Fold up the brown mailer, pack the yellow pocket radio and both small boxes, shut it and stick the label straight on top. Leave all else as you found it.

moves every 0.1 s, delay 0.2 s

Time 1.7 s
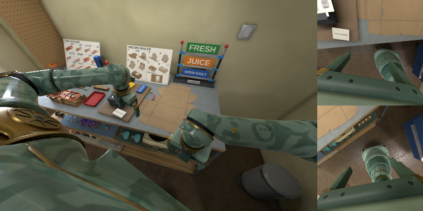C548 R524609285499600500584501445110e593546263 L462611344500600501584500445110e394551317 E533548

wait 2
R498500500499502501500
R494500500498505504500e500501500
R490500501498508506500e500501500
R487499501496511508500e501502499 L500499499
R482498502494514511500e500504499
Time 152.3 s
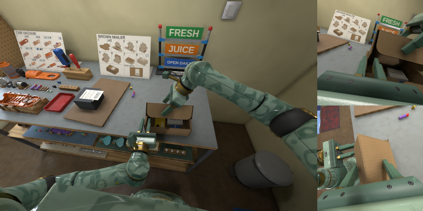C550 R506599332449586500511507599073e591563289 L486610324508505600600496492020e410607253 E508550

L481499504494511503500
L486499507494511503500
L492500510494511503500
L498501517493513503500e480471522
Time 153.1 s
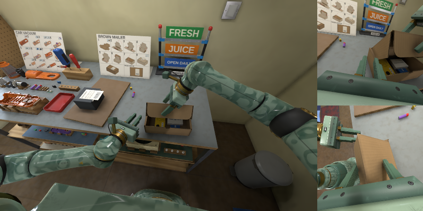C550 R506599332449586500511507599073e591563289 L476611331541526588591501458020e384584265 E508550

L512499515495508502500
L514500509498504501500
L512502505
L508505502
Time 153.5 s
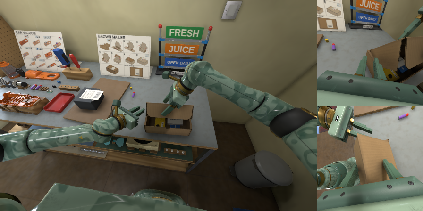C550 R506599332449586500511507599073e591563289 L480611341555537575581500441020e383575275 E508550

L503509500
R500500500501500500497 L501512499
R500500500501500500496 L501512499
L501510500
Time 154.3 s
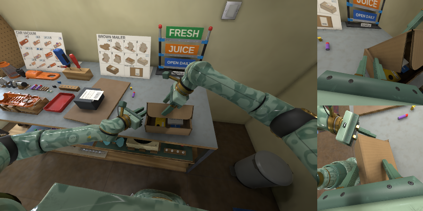C550 R507599333450586501511506599070e591563289 L484615343556536575580500440020e387579276 E508550

R500500500499500500503
hold
R500500500500500500500
R500501501
hold
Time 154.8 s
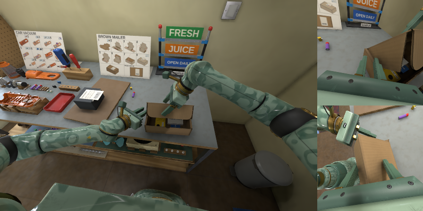C550 R506599332450586500511507599073e591563289 L484615343556536575580499440020e387579276 E508550

hold
R502502503499499500500
R503503505497498500500
R503504505
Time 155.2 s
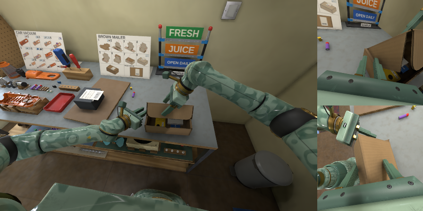C550 R506599332450586500511507599073e591563289 L484615343556536575580499440020e387579276 E508550

R503506503501499500500
R502509501505499499500
R502512499508499499497
R501515498510500499496
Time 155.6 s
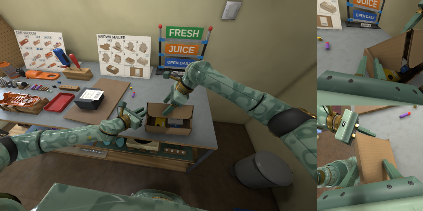C550 R507601334449586498509508599073e590564289 L484615343556536575580499440020e387579276 E508550

R501517498512500499500
R500516497512500498500
R500514497510500498500
R500513497504500500500
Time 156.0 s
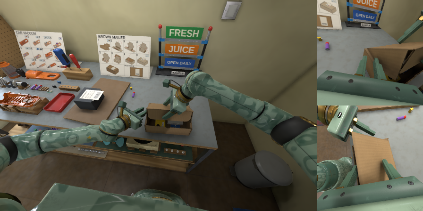C550 R507606333450586512509491599069e593568286 L484615343556536575580499440020e387579276 E508550

R500513495498500500500
R499513492496500500503
R499511491496500500500
R500507493
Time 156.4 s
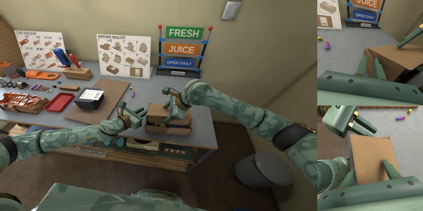C550 R507610331451585518509484598070e595572283 L484615343556536575580499440020e387579276 E508550

R500505496497500500497
R500503497
hold
hold
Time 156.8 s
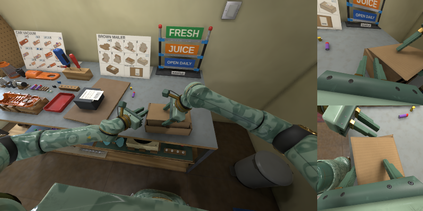C550 R507612329451586517509486599074e595573282 L484615342556536575580499440020e387579276 E508550

hold
R499507494496500500520 L496500498
R499511491494500500500 L492494497
R499513492493500500500 L485489496e486483498
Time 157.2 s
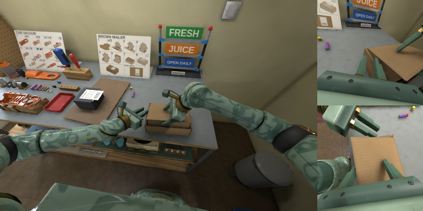C550 R507612329451586516509486599074e595573281 L484615342556536575580499440020e387579276 E508550

R500512498494500500500 L478488494e482479493
R500511499 L475490493
R500508499 L476491493
R500507499 L486495495
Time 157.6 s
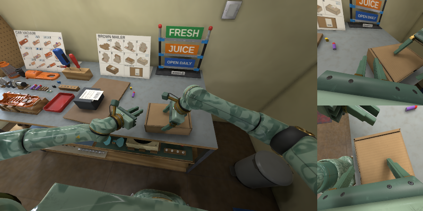C550 R507616326451586510509493599094e594575281 L477612340555537574580500440020e381573274 E508550

L495499499
L500500501
hold
hold
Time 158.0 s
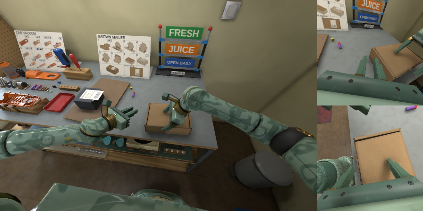C550 R507617327450586511509493599094e594575281 L471610338555537574580500440020e376568270 E508550

hold
L500501501
hold
hold
L500500501
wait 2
R500503499 L491501504503494508510
